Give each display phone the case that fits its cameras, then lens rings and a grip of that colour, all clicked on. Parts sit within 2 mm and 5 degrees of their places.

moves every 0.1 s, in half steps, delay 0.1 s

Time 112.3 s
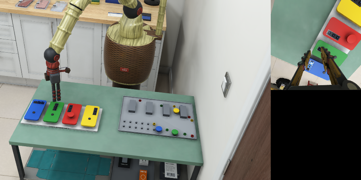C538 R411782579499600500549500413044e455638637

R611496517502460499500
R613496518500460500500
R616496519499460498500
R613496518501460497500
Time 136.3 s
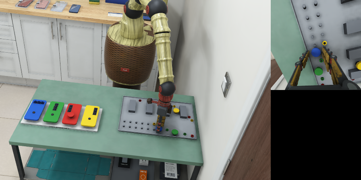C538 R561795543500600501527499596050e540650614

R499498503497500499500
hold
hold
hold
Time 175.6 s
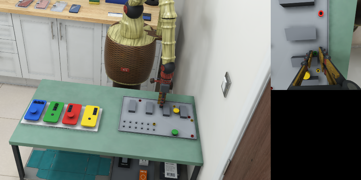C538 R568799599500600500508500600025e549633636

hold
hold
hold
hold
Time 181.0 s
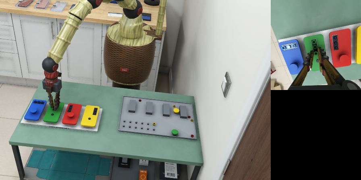C538 R410788564500600500598500479016e456648629

R503512501
R504514505
R504516505
R504516505
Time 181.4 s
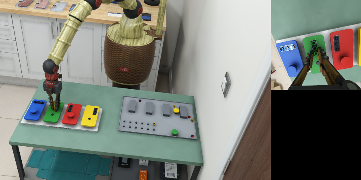C538 R410791565500600499598500479016e455650628

hold
hold
R503510503
R503504501500500500510
R503502501500500500506
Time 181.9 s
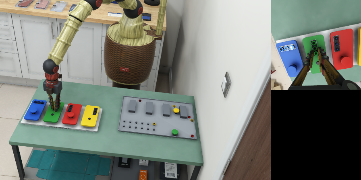C538 R410791565500600500598500479016e455651628

hold
hold
hold
hold
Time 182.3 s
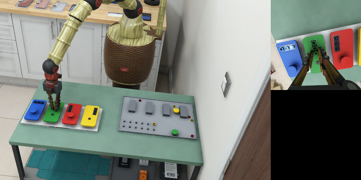C538 R410791565500600500598500479020e455651628

R505500503
R505486503
R509466501500500500529
R533444498
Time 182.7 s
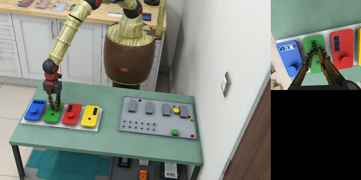C538 R410790565500600500598500479022e456649629

R563432494
R596450490
R611474487
R617494485
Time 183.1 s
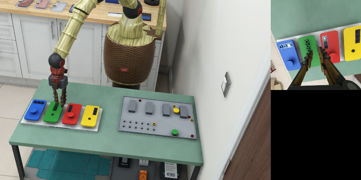C538 R424779563500600500598500479030e467638629

R615496484
R617498485
R617496485
R617494485
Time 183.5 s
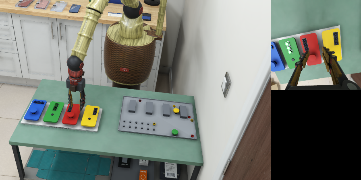C538 R448779559499600500598501479050e479634627

R618496487
R617498485
R615498486
R615496486
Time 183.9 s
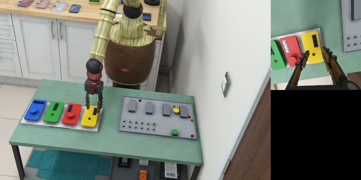C538 R470779556499600500598501478050e489632625

R615496484
R615496486
R615498486
R615496486
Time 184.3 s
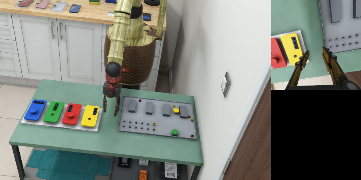C538 R494779553499600500598501478050e502631623

R613496485
R613496485
R613496487
R613496487
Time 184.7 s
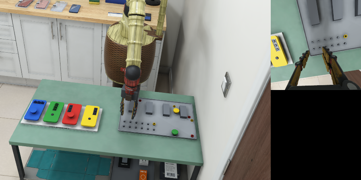C538 R518779549499600500598501479050e516633621

R613496485
R613498487
R613498487
R613496487
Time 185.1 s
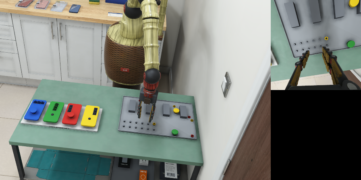C538 R545779545499600501598501479050e532637619

R613498487
R611504487
R609510486
R599528487
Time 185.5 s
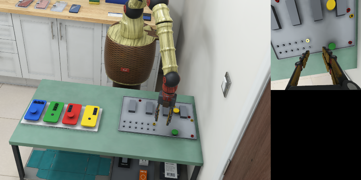C538 R569780542499600501598501479050e545644618

R583540490
R549542497
R518530498
R501514502
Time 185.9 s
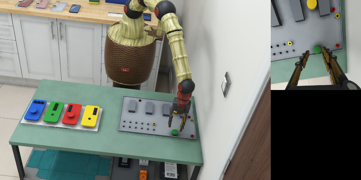C538 R584788540499600501598501479050e551652616

hold
hold
hold
hold
